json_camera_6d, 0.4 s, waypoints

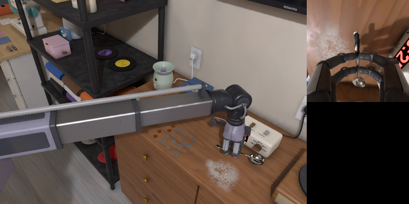R 304 189 953, 13 82 55, 51 -53 67, 4, tips 18 -10 131, 18 10 130, -18 8 130, -18 -10 131. Camera 782, 0 -78 -62
{"arm": {"position": [0.304, 0.189, 0.953], "rotation": [-0.851, -0.195, 0.487, 0.509, -0.535, 0.675], "gripper": 0.004, "thumb": [0.018, -0.010, 0.131], "index": [0.018, 0.010, 0.130], "middle": [-0.018, 0.008, 0.130], "ring": [-0.018, -0.010, 0.131]}}

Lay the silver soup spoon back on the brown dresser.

{"arm": {"position": [0.305, 0.219, 0.977], "rotation": [-0.850, -0.187, 0.493, 0.509, -0.532, 0.677], "gripper": 0.000, "thumb": [0.018, -0.007, 0.129], "index": [0.018, 0.004, 0.127], "middle": [-0.018, 0.006, 0.129], "ring": [-0.018, -0.004, 0.127]}}
